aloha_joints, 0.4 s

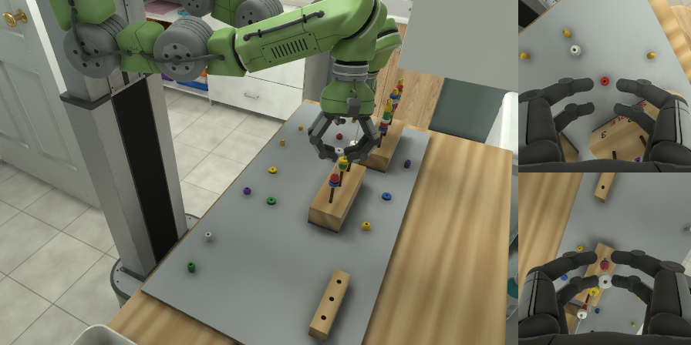R joints -18 7 72 32 111 139 -66, 578 -106 197, 11 -24 -97, -91 -42 0, 15, tips 18 -16 131, 18 15 130, -18 16 131, -18 -16 131. L joints -3 -1 68 31 112 145 -3, 495 217 89, -24 16 -96, 58 82 -1, 26, tips 18 21 131, 18 -21 130, -18 -21 131, -18 20 130. Torso joints 792. Base. Camera 713 -689 649, -36 68 -64, 88 47 0
[-0.045, -0.022, 1.187, 0.539, 1.962, 2.539, -0.056, 0.21, 0.018, 0.021, 0.131, 0.018, -0.021, 0.130, -0.018, -0.021, 0.131, -0.018, 0.020, 0.130, -0.312, 0.127, 1.260, 0.551, 1.934, 2.426, -1.148, 0.12, 0.018, -0.016, 0.131, 0.018, 0.015, 0.130, -0.018, 0.016, 0.131, -0.018, -0.016, 0.131, 0.792, 0.000, 0.000, 0.000]

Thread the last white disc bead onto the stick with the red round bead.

[-0.045, -0.021, 1.186, 0.539, 1.963, 2.539, -0.056, 0.20, 0.018, 0.021, 0.131, 0.018, -0.021, 0.130, -0.018, -0.021, 0.131, -0.018, 0.021, 0.130, -0.314, 0.118, 1.193, 0.596, 1.978, 2.367, -1.096, 0.12, 0.018, -0.015, 0.130, 0.018, 0.015, 0.130, -0.018, 0.012, 0.129, -0.018, -0.011, 0.128, 0.792, 0.000, 0.000, 0.000]
